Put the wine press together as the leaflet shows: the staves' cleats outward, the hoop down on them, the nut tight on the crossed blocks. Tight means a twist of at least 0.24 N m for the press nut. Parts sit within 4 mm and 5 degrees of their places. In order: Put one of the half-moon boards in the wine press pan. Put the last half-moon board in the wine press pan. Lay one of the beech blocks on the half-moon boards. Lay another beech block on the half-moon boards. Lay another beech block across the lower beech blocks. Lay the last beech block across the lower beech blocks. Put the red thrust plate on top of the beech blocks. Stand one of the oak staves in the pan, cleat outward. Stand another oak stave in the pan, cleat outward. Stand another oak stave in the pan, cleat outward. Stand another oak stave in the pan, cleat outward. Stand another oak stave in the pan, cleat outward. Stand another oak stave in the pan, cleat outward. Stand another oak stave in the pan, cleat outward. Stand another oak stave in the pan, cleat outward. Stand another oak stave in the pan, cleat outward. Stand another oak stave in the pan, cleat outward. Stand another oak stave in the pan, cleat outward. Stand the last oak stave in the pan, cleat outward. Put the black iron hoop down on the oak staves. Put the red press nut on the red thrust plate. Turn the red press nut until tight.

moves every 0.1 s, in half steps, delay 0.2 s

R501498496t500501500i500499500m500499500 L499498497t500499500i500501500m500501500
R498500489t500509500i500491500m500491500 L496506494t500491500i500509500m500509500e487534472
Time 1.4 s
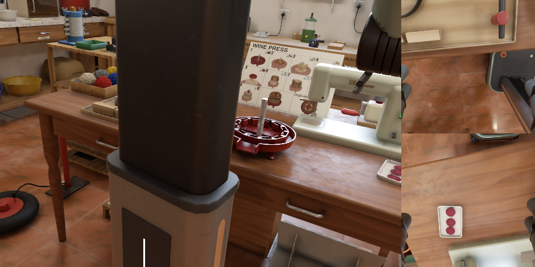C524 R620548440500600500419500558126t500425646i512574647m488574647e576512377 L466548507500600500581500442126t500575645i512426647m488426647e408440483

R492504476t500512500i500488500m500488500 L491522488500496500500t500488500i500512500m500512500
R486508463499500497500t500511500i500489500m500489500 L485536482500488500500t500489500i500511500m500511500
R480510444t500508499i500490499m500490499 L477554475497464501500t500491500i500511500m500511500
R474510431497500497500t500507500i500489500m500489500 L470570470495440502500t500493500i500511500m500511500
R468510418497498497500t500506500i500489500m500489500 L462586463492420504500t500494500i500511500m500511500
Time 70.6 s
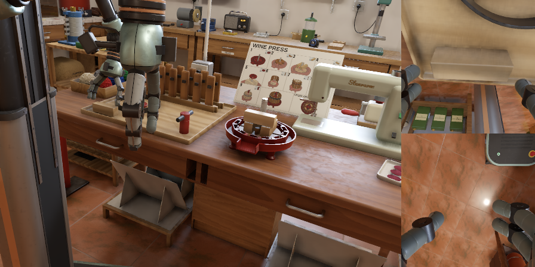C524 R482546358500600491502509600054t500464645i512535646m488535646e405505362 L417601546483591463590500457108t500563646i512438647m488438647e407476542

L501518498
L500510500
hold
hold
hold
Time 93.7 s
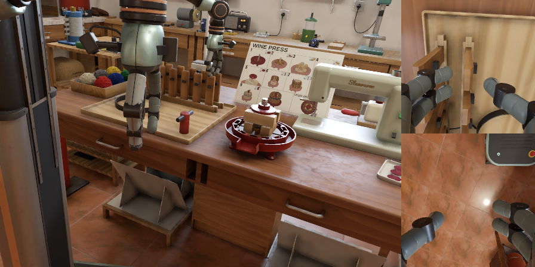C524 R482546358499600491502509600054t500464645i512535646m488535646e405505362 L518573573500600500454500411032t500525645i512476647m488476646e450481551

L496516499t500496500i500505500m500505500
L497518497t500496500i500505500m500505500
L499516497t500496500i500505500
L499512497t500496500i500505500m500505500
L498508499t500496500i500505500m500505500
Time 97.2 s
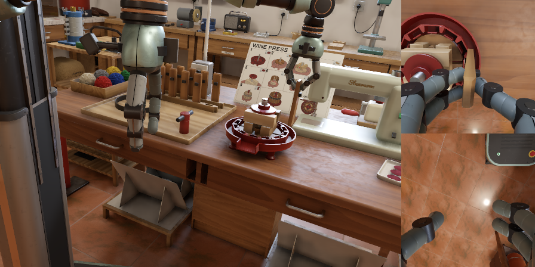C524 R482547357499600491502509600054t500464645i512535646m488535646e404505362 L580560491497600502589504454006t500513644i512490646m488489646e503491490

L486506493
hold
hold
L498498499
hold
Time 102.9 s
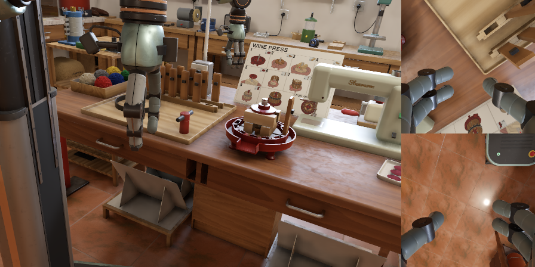C524 R482546358499600491502509600054t500464645i512535646m488535646e405505362 L535562569500600499480501598033t500525646i512475647m488476646e461484548

L462522559501580498500
L459528560500562500500
L470526547500538500500
L484522526
L492516510503506499500
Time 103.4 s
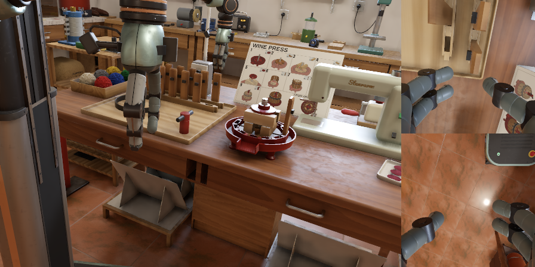C524 R482546358499600491502509600054t500464645i512535646m488535646e405505362 L526569585500600499543501590033t500525646i512475647m488476646e461482550

hold
L496498499
hold
Lt500498500i500501500
L498504499t500494500i500505500m500504501
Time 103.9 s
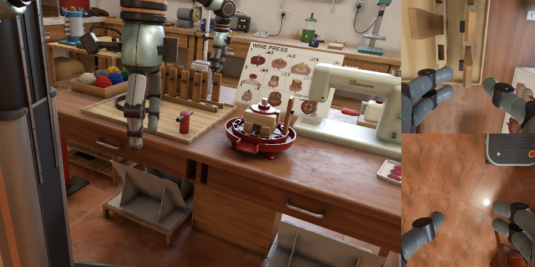C524 R482546358499600491502509600054t500464645i512535646m488535646e405505362 L525571587500600500546500589033t500525646i512475647m488476646e462482549

L499512497499500502500
L497520497t500494500i500505500m500504500
L499522497t500494500i500505500m500506500
L498522499t500494500i500505500m500506500
L497522497t500494500i500505500
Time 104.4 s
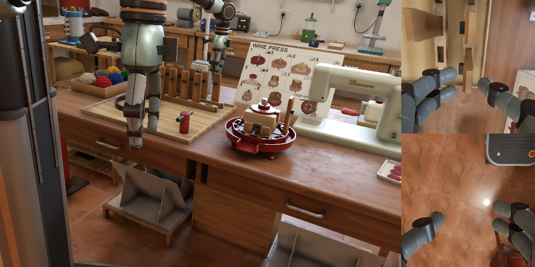C524 R482546358499600491502509600054t500464645i512535646m488535646e405505362 L525576587499600500546500589020t500518646i512481647m488480647e465484546

L497518497t500495500i500505500m500506500
L497514497500500500500i500505500m500506500
L499508497t500499500i500505500
L499504497t500493497i500504498m500504498
Lt500486493i500508496m500508496
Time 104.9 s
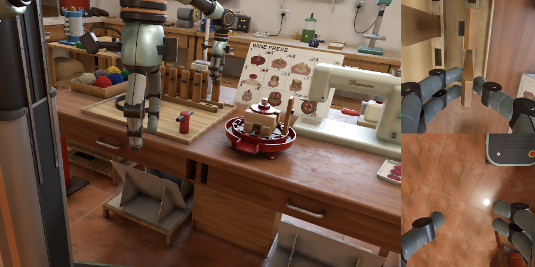C524 R482546358499600491502509600054t500464645i512535646m488535646e405505362 L525580587499600499546501589009t500513646i512487647m488487648e470486544

Lt500482491i500510495m500510495
L498486499t500485493i500510496
L500466500t500484493i500511496m500512495
L498452499t500483492i500513495m500513494
L500450494
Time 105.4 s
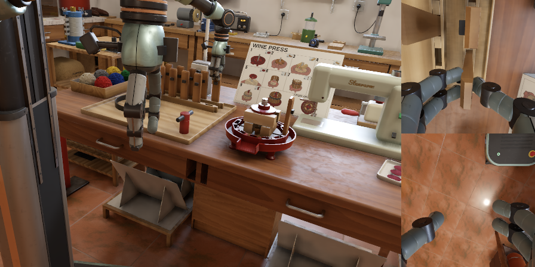C524 R482546358499600491502509600054t500464645i512535646m488535646e405505362 L525578587499600500546501589007t500511645i512487646m488487647e467485545

L513458475500496500500
L532472452500490500500
L548482430498468499500
L560484415498436499500
L562486410497414501500
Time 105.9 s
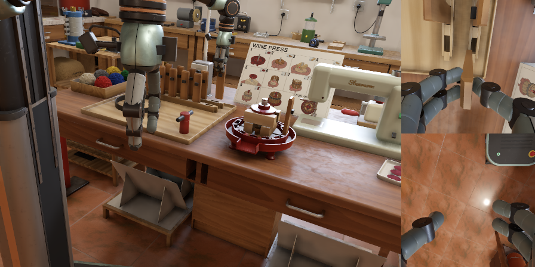C524 R482546358499600491502509600054t500464645i512535646m488535646e405505362 L531569578500600499535501594006t500511645i512487646m488487646e464485546

L562486410497404501500
L559486413498402499500
L562484412500398500500
L559482413500400500500
L560482411498400499500
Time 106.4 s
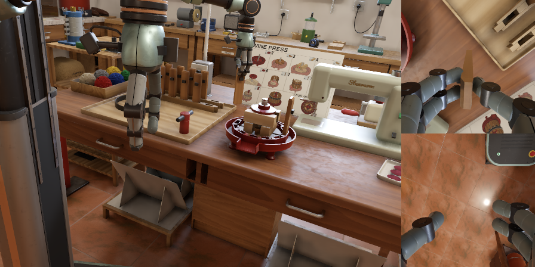C524 R482546358499600491502509600054t500464645i512535646m488535646e405505362 L548566554500600498452502588006t500511645i512487646m488487646e473492535

L560484409499398497500
L561482407501396498500
L562482405501408498500
L562482399499428497500
L563486395499452497500
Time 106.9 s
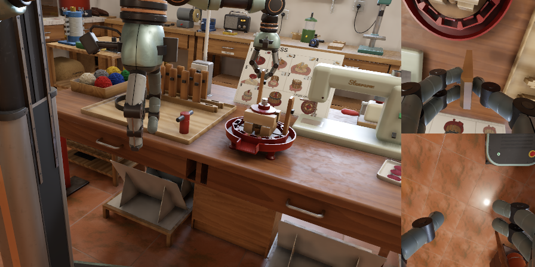C524 R482546358499600491502509600054t500464645i512535646m488535646e405505362 L565562530503600499401503516006t500511645i512487646m488487646e485496519

L558488398500478500500
L548492407
L538498418
L520506444
L505510462
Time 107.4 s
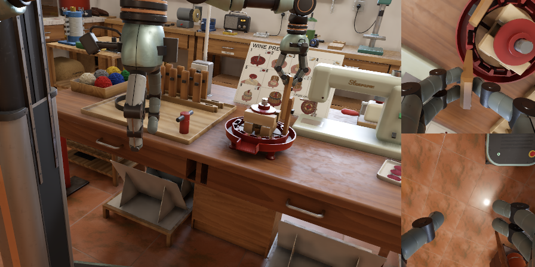C524 R482547357499600491502509600054t500464645i512535646m488535646e404505362 L580560504503600500400503494006t500511645i512487646m488487646e498493500

L497508480
L496504492
hold
L498498499
hold
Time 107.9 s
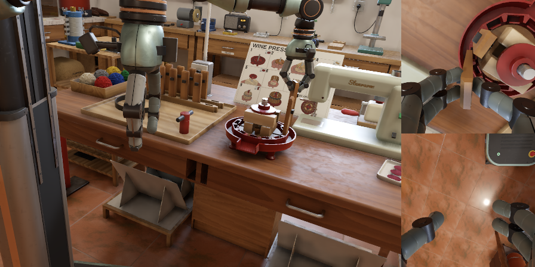C524 R482546358499600491502509600054t500464645i512535646m488535646e404505362 L581562499504600500400504494006t500511645i512487646m488487646e500493496

L496498499
L492500499
L488500498500502500500
L488502498
L491502497498502499500
L494504498
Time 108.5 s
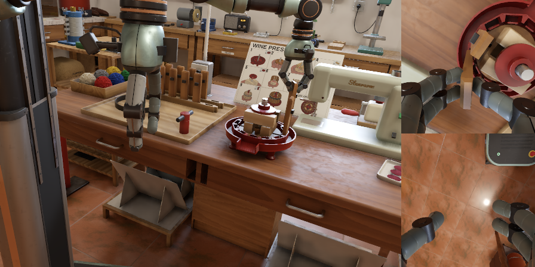C524 R482547358499600491502509600054t500464645i512535646m488535646e404505362 L579563498503600500400503495006t500511645i512487646m488487646e498494496

L497506501
L497506501
L498506499
L498510499
L498516499
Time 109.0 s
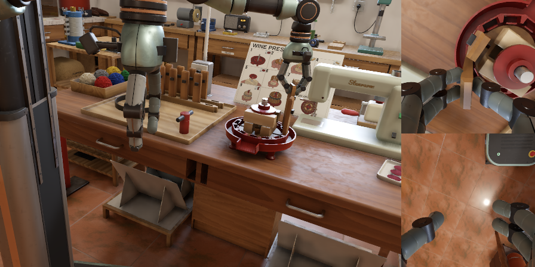C524 R482547358499600491502509600054t500464645i512535646m488535646e404505362 L579565498504600499400503496006t500511645i512487646m488487646e498494496

L498522499
L498524499
L497524501
L497516501
L498506499
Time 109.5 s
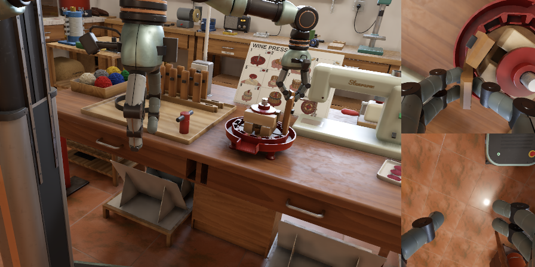C524 R482547358499600491502509600054t500464645i512535646m488535646e404505362 L579572498503600499400503496006t500511645i512487646m488487646e499493495

hold
hold
Lt500492497i500507498m500507498
L498494499t500499500i500501500m500501500
L497476501t500502500i500499500m500499500
L495458502t500503500i500497500m500497500
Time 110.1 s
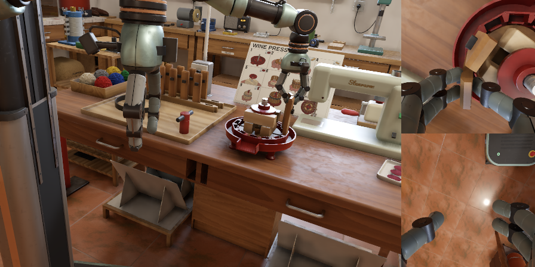C524 R482547358499600491502509600054t500464645i512535646m488535646e404505362 L579572498504600499400504496008t500511645i512486647m488487647e500493495

L491450507t500503499i500496499m500496499
L479454518500504500500t500509500i500492500m500492500
L457466544499518502500t500511500i500491500m500491500
L434482570499536502500
L419492590501556503500
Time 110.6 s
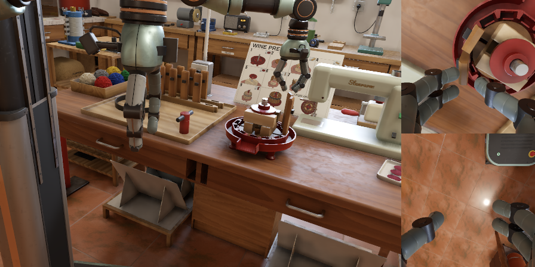C524 R482547357499600491502509600054t500464645i512535646m488535646e404505362 L574562503504600499400504501024t500520645i512479647m488479647e493497501

L409498599501574503500t500502500
L410500597500582500500t500501500
L408504597502584501500
L408506597501584503500
L408506597501586503500
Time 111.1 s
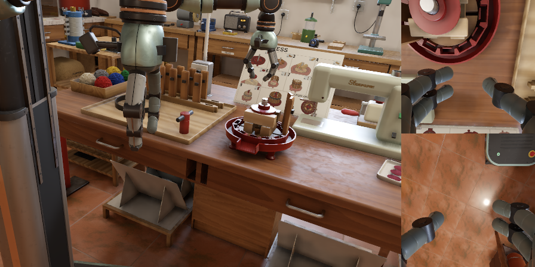C524 R482546358499600491502509600054t500464645i512535646m488535646e405505362 L552561528502600499422502562033t500525645i512475647m488476647e471500524

L410506597502584501500
L407508598502586501500
L409508595500584500500
L409510595500582500500
L411512593500578500500
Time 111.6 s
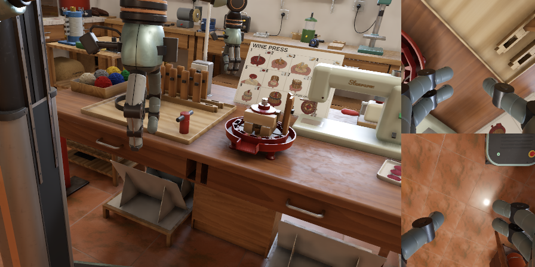C524 R482546358499600491502509600054t500464645i512535646m488535646e405505362 L527564555500600499489501599033t500525645i512475647m488475647e451484549

L414514590503574499500
L431514575503554499500
L446516557500532500500
L462518540500516500500
L478516520
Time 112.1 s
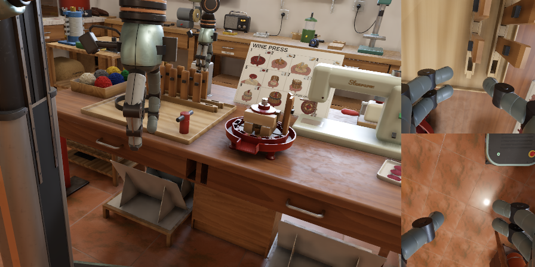C524 R482546358499600491502509600054t500464645i512535646m488535646e405505362 L508569577500600500543500590033t500525645i512475647m488475647e443467560

L489510507
hold
hold
hold
L499498497500502500500
Lt500496500i500504500m500504500
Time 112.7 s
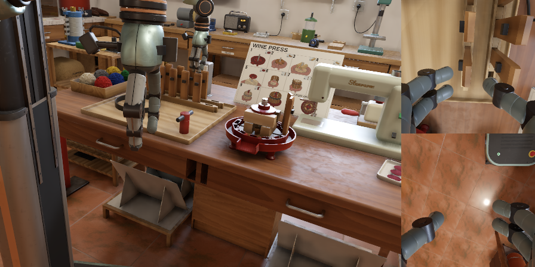C524 R482546358499600491502509600054t500464645i512535646m488535646e405505362 L505571580500600500545500589033t500525645i512475647m488475647e442468560

L499506497t500495500i500505500m500505500
L497516497t500495500i500505500m500505500
L497522497t500495500i500505500m500505500
L499524497t500495500i500505500m500505500
L499522497t500495500i500505500m500505500
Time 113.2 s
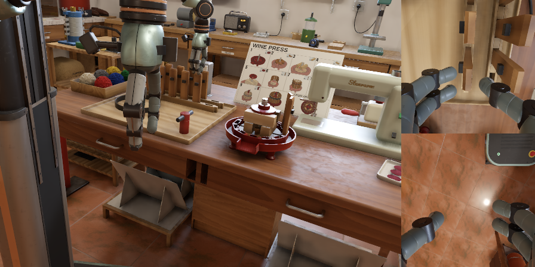C524 R482546358499600491502509600054t500464645i512535646m488535646e405505362 L505575580500600500546500589022t500520645i512480647m488481647e442472557

L497522497t500495500i500505500m500505500
L499518496t500495500i500505500m500505500
L499514497501500503500t500495500i500505500m500505500
L499506497t500497499i500503499m500503499
L498502499t500489494i500508496m500508496
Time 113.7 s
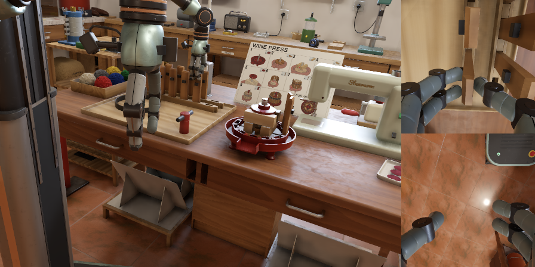C524 R482546358499600491502509600054t500464645i512535646m488535646e405505362 L505580580500600500546500589009t500513646i512487647m488487647e444479553

L499500497501500498500t500482490i500514493m500514493
L499496497i500513494m500513494
L500480500t500481491i500514494m500514494
L500462500i500515494m500515494
L501452498t500481490
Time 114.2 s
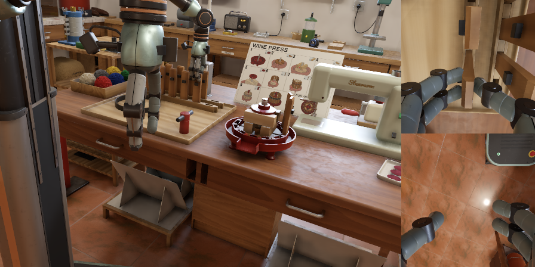C524 R482546358499600491502509600054t500464645i512535646m488535646e405505362 L505580580500600500546500589006t500512644i512488646m488488646e443478554

L504452489500498500500
L521464471500492500500
L542476449500480500500
L563484431497450501500
L572486424497424501500
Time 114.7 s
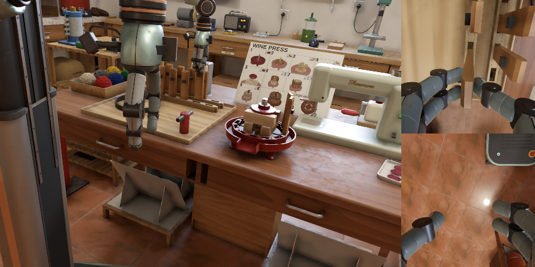C524 R482546358500600491502509600054t500464645i512535646m488535646e405505362 L509570574500600500539500592006t500511644i512488646m488488646e443471558

L578486420500408500500
L576484423500404500500
L578484424500402500500
L578482424498400499500
L579482422498400499500
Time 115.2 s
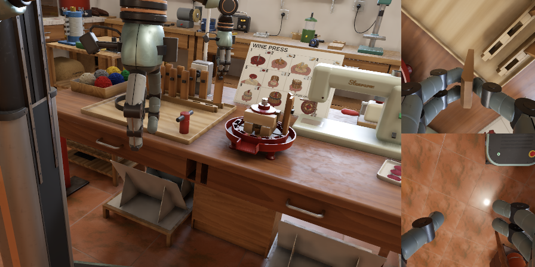C524 R482546358499600491502509600054t500464645i512535646m488535646e405505362 L530567554500600499461501592006t500511644i512488646m488488646e453488546

L578484424501400498500
L578484424501400498500
L578484426501400498500
L578486424501400498500
L576488425501404498500
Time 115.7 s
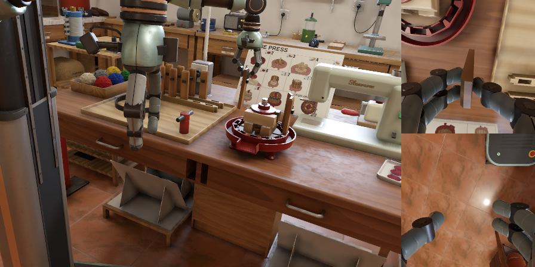C524 R482546358499600491502509600054t500464645i512535646m488535646e405505362 L552563534502600499403502524006t500511644i512488646m488488646e471498527

L576490425499408497500
L573494426501418498500
L562498433501444498500t500482491i500516493m500516493
L549502445501470498500
L533504463501488498500
